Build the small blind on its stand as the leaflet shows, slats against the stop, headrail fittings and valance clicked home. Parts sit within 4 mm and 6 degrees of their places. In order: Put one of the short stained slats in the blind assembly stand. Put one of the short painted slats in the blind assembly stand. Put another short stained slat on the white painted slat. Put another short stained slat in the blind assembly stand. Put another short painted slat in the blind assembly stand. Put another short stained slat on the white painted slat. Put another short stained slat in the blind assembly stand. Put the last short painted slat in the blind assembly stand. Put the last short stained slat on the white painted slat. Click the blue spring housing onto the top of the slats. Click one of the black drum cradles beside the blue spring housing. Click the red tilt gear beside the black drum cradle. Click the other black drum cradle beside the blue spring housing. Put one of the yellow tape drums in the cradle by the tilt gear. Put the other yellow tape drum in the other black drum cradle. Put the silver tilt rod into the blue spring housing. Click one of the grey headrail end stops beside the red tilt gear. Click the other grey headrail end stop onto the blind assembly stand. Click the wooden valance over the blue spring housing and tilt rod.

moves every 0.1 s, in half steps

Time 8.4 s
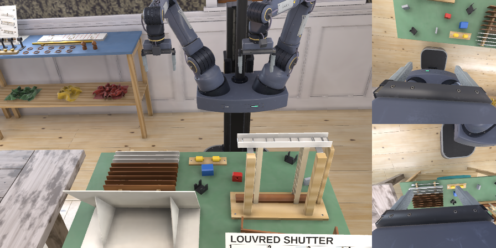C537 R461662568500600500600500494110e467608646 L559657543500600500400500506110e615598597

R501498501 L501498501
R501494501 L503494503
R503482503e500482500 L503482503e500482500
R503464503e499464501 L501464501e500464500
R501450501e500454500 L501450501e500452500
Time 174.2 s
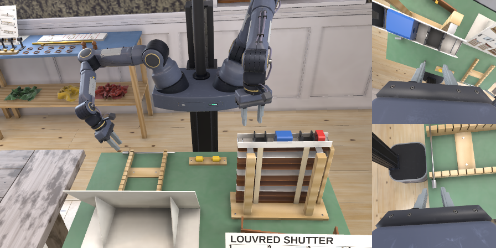C537 R405743542547588497493500400034e371666618 L545674481500600499403500476044e564587551

L475556550501462501500
L472566547500462500500
L472570544500462500500
L472570544500462500500
L472568544500462500500
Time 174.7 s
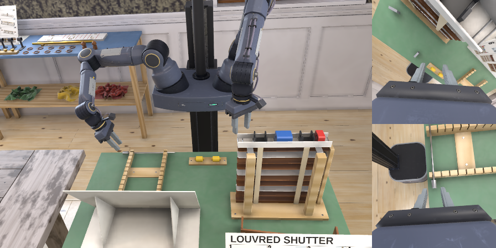C537 R405743542547588497493500400034e371666618 L537691492500600500417500444044e559586552

L472570544500462500500
L472570544499462501500
L472570544500462503500
L474568542501462501500
L474568542500462500500
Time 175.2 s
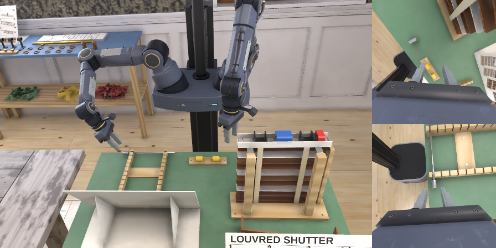C537 R406743542547588497493500400034e371666618 L530710503500600500441500419044e549589547

L472570544500462500500
L472570544499460501500
L472570544499460501500
L474568542500462500500
L472568544500464500500
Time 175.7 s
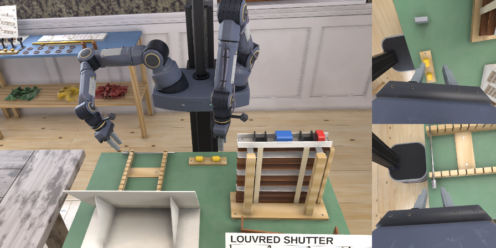C537 R405743542547588497493500400034e371666618 L522728514500600500473500404044e533597541

L472566541500464500500
L477554534499470501500
L486536523499480501500
L492520515500488503500
L497510508501494501500
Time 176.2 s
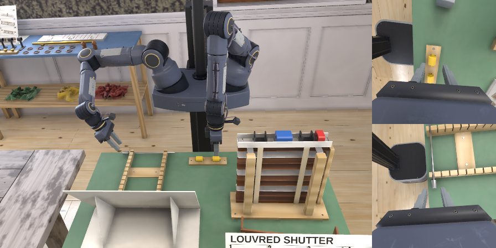C537 R405743542547588497493500400034e371666618 L517741522500600500496500400044e522605538

hold
hold
hold
R511514501 L500514506500504500500
R518528500 L500530508500506500500
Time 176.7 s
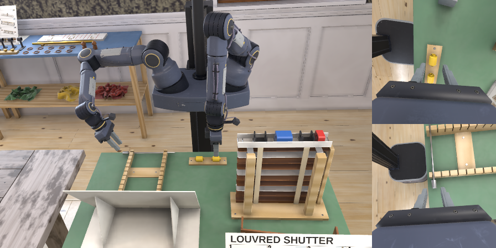C537 R406744542547588497493500400034e371666617 L516742522500600500496500400044e522607537

R523536498 L500542508500506500500
R521534500 L501542504
R520530501 L501538501
R520526501 L503534500
R511514501 L501520501
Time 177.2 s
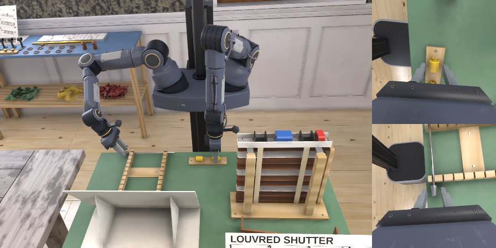C537 R411753541547588497493500400034e372672615 L516752523500600500493500400044e519616531

hold
R501500501
R501498501500500500466 L501498501499500501460
L503498500499500501460
R501498501 L503498500500500500460
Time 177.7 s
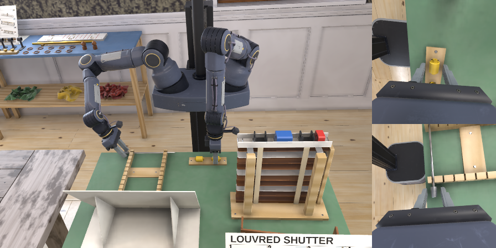C537 R411754541547588497493500400031e372672615 L516754523500600500493500400039e519617530

L503498503500500500461
hold
hold
L501500501
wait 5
R501474501 L501476501
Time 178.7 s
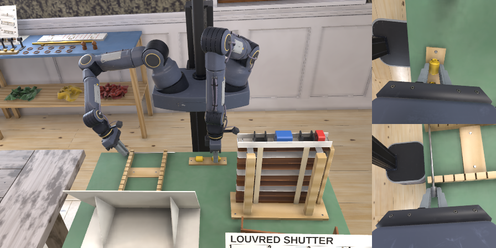C537 R411754541547588497493500400014e372672615 L516753523500600500493500400025e519617531

R504448499e497476505 L506450497
R512424487 L522426486
R523416469 L541416474
R534416448 L556414463
R545420436 L562418458
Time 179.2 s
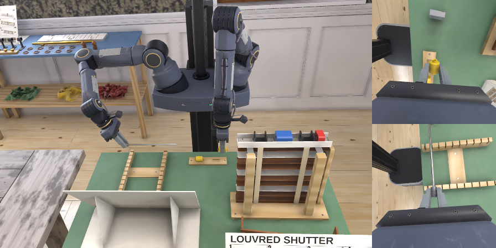C537 R416734533547588497493500400014e370663610 L525734517499600500493500400025e530601538

R549422429 L563420457e569448532
R549424429 L563420457e568454534
R548424430 L563420457e560460535
R548422430 L565418458e556464536
R549422429 L565418458e552470534
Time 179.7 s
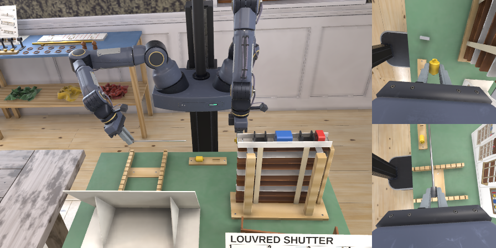C537 R429715515547588497494500400014e371655590 L541713505499600500493500400025e547589547

R548424430 L563420457e546476531
R548424430 L563420457e544482528
R548424430 L563420457
R549422429 L566420457
R549422429 L563420457
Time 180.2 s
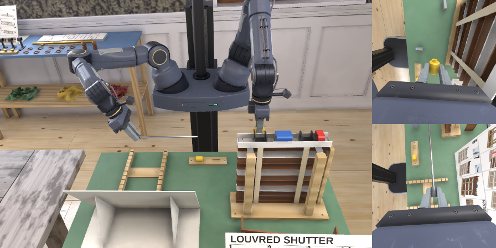C537 R441695496547588497494500400014e377646569 L557692493500600500493500400025e559584554

R548424430 L563420457
R548424430 L563418457
R553430431 L563420457
R561438430 L565422455
R575460433 L564432446
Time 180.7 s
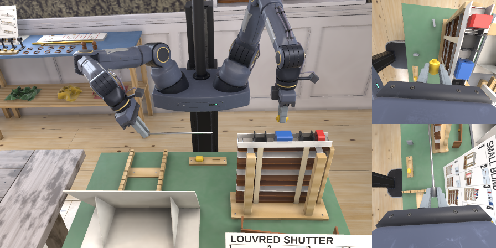C537 R454678477547588498494501400014e391639550 L573671481499600500493500400025e565584555

R585482442 L562446434
R583496458 L560468423
R574502474 L554488419
R567502488 L541504431
R564502497e534510472 L527514455
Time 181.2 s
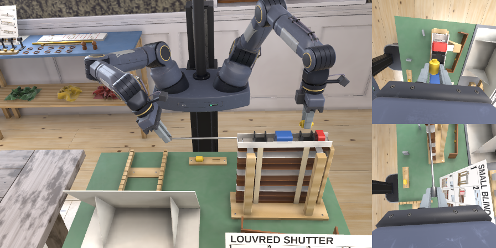C537 R474677468547588497493500400014e405638536 L587666462500600500493500400025e567596539

R555498499 L513518478
R544498501 L503520495
R525500501 L499516501
R513500502 L500510503
R501498501
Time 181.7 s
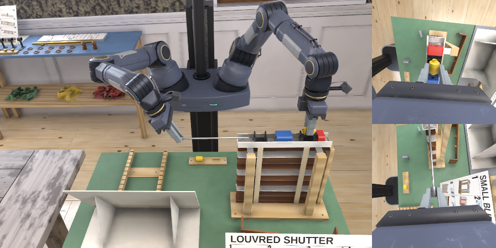C537 R483678468547588497493500400014e410639533 L588670460500600500493500400025e568600536

hold
hold
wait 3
L497498503
R498498504 L496498504
hold
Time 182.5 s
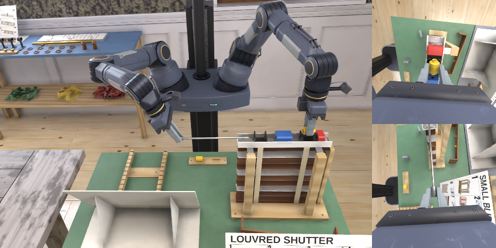C537 R482677468547588497494500400014e410639533 L587670460500600500493500400025e568600536

hold
hold
L500500503
L497504503
L497508503
L497510503
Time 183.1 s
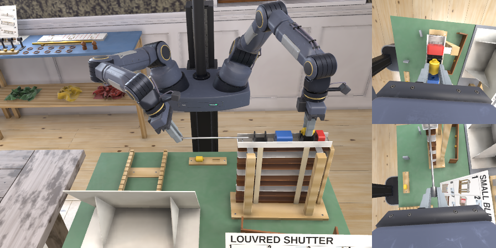C537 R482677468547588497494500400014e410639533 L587671460500600500493500400025e568600536

L500510503
L500510503
L500508503
L500508503
L500508503
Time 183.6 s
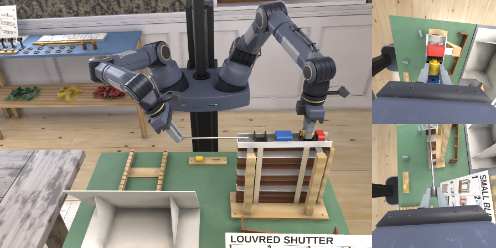C537 R482677468547588497494500400014e410639533 L587674460500600500493500400025e568600535

L500508503
L500506503
hold
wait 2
L500498503500500500511
hold
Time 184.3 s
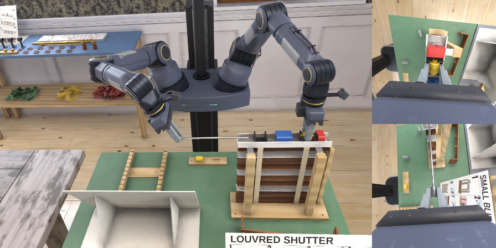C537 R482677468547588497494500400014e410639533 L587676460500600500493500400025e568600535

hold
hold
hold
hold
L500486503
L498464504
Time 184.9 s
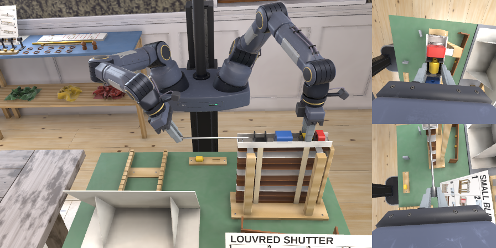C537 R482677468547588497494500400014e410639533 L587675460500600500493500400036e568600535

L486452520500500500508
L465456550
L446470575
L437486583
L432508580
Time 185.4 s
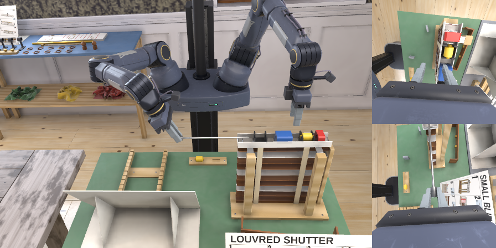C537 R482677468547588497494500400014e410639533 L578666473500600500493500400044e565588549

L428532570
L426552558
L429562547
L428568546500498500500
L430568544
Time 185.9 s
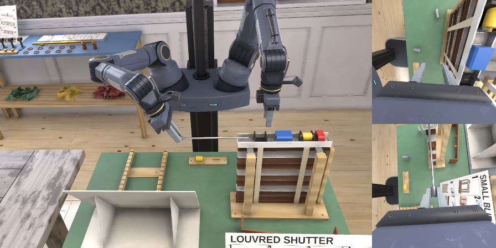C537 R482677468547588497494500400014e410639533 L559680488500600500494500400044e560583557

L431566543
L431568543
L431568543
L428570546
L430568544
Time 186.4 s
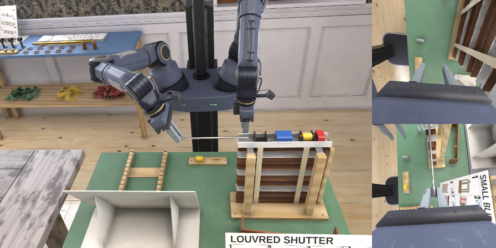C537 R482677468547588497494500400014e410639533 L541698499500600500494500400044e551584554

L430568544
L431566543
L430568544500498500500
L430570544
L431568543
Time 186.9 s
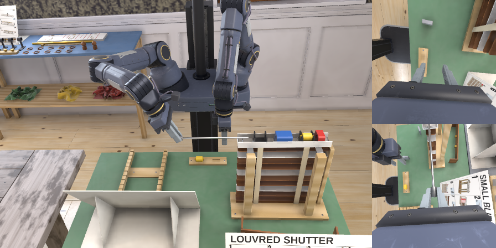C537 R482677468547588497494500400014e410639533 L522716510501600500495500400044e535590548

L431568543
L431568543
L433568542
L433566542
L440558538
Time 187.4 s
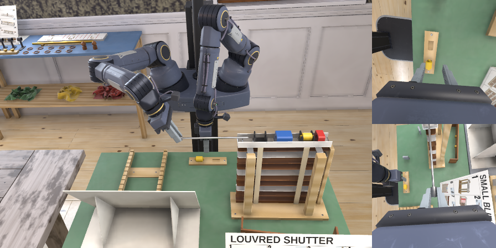C537 R482677468547588497494500400014e410639533 L504734520501600500495500400044e516602545

L457540527
L476522516
L490510509
L497504503
hold
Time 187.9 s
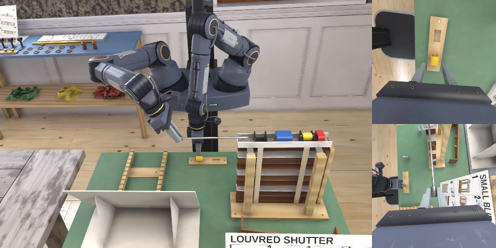C537 R482677468547588497494500400014e410639533 L498741524500600500495500400044e509607545

hold
hold
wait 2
L504498502
hold
hold
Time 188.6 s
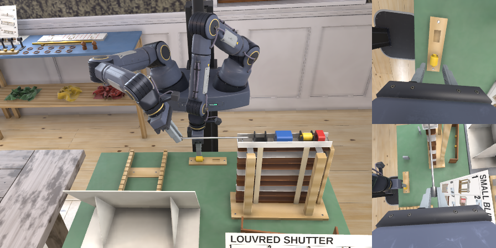C537 R482677468547588497494500400014e410639533 L498741524500600500495500400044e509607545

L501500501
hold
L501502501
L501516501500502500500
L499532501500504500500
L499542501500506500500
L501542501
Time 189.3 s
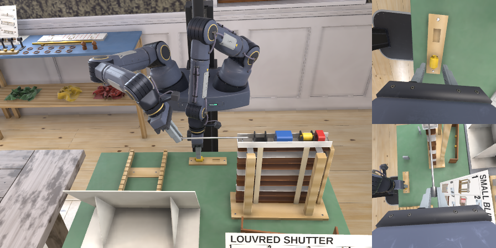C537 R482677468547588497494500400014e410639533 L498747524500600500492500400044e507612542

L503538500
L501532501
L501520501
hold
hold
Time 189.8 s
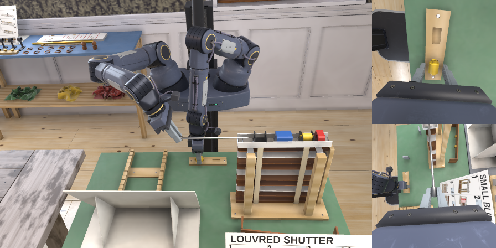C537 R482677468547588497494500400014e410639533 L498754524500600500492500400044e506618539

L501498501500500500460
L501498501500500500460
L501498501500500500460
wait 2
L501500501499500501472
hold
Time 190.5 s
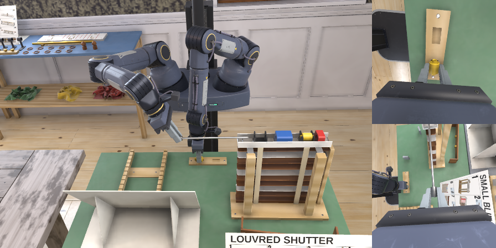C537 R482677468547588497494500400014e410639533 L498753524500600500492500400025e506618539

hold
hold
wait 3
L501474501
L504448499
L518424487
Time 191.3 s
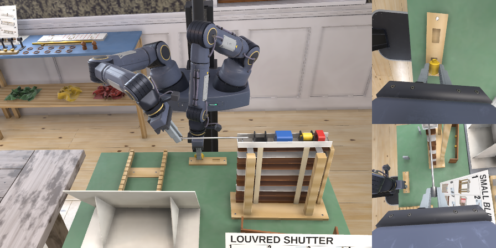C537 R482677468547588497494500400014e410639533 L498747524500600500492500400025e507614541

L534412472
L545406460e571432514
L549410456
L552410453
R501498501 L552412453
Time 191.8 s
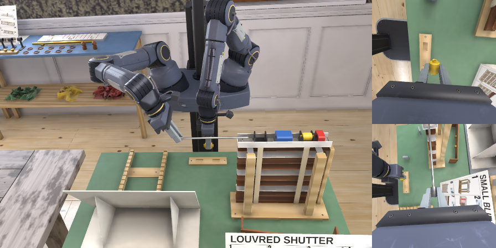C537 R482677468547588497494500400014e410639533 L510723512500600500492500400025e524597546

L551414455
L552412453
L551412455
L551412455501498499500
L551414455
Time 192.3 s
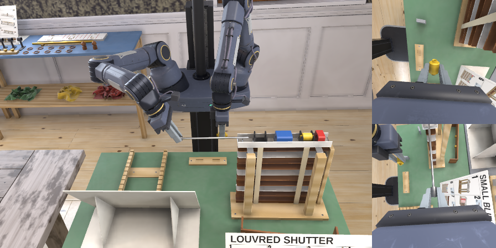C537 R482677468547588497494500400014e410639533 L523701500500600500493500400025e539587553

L551412455
L552410453
L552412453
L551412455
L551412452
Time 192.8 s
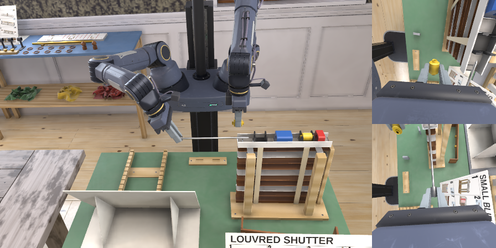C537 R482677468547588497493500400014e410639533 L536677487500600500493500400025e549584556

L551424446
L552434435
L547458420
L543480413
L534502427
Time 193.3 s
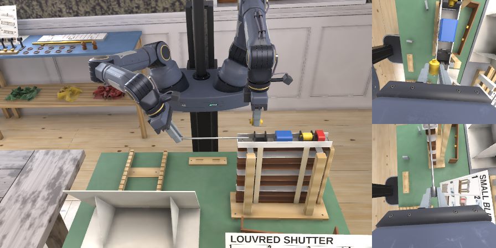C537 R482677468547588497493500400014e410639533 L548666468500600501493501400025e552590546

L523512450
L508518476
L503520492
L500518500
L500510503
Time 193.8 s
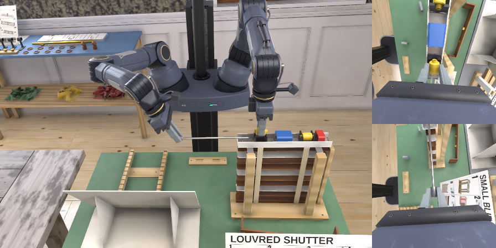C537 R482677468547588497493500400014e410639533 L550670463500600501493501400025e552595540

hold
hold
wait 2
L503500503499498501500
L503502503
L503506503
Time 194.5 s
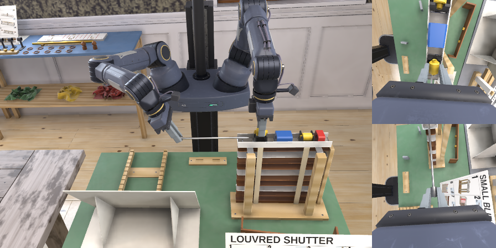C537 R482677468547588497494500400014e410639533 L550671463500600500493500400025e552595540

L503508503
L503510503
L501508501
L500510503
L500510503
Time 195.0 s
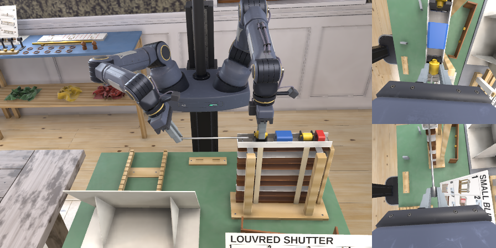C537 R482677468547588497494500400014e410639533 L550674463500600500493500400025e552595539

L501508504
L501508501
L501506501
L501504501
hold
hold
